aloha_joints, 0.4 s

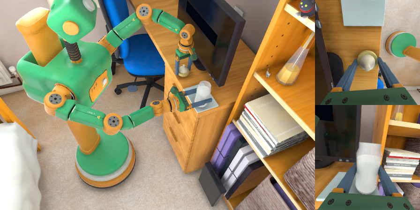R joints 68 -7 -85 53 135 19 114, 555 186 843, 73 68 0, 68 -73 0, 57. L joints -43 133 28 74 -54 77 -33, 399 331 800, 1 0 -100, -63 -78 0, 59. Torso joints 600. Camera 630 -510 1650, -24 55 -80, 91 41 0
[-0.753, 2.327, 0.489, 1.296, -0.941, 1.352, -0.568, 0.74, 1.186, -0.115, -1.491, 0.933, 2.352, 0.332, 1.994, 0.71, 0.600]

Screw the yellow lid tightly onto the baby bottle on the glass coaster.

[-0.660, 2.405, 0.514, 1.161, -0.871, 1.542, -0.077, 0.61, 1.309, 0.030, -1.668, 1.411, 2.682, 0.624, 1.827, 0.58, 0.600]
